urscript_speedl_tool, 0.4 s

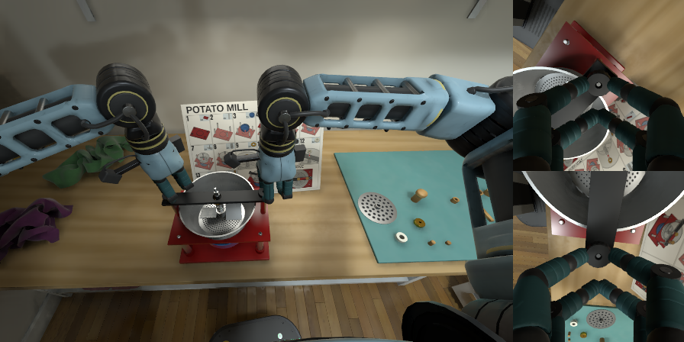R 35 363 257, 1 100 2, -17 -2 98, 16, tips 19 -16 130, 19 16 130, -19 5 126, -19 -4 126. L -180 362 259, 0 100 0, -69 0 72, 16, tips 19 16 129, 19 -16 131, -19 -5 126, -19 5 126. Base. Camera 1411, 0 76 65, 100 0 0

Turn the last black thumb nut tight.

speedl(in_tool([0.017, -0.033, -0.001, 0.02, -0.03, 2.10]), a=5) # right
rq_move(252) # right
set_thumb([0.000, 0.000, 0.000]) # right
set_index([0.000, 0.000, 0.000]) # right
set_middle([0.000, 0.000, 0.000]) # right
set_ring([0.000, 0.000, 0.000]) # right
speedl(in_tool([0.014, -0.034, 0.000, 0.01, -0.01, 2.20]), a=5) # left
rq_move(252) # left
set_thumb([0.000, 0.000, 0.000]) # left
set_index([0.000, 0.000, 0.000]) # left
set_middle([0.000, 0.000, 0.000]) # left
set_ring([0.000, 0.000, 0.000]) # left
set_base([0.000, 0.000, 0.000])
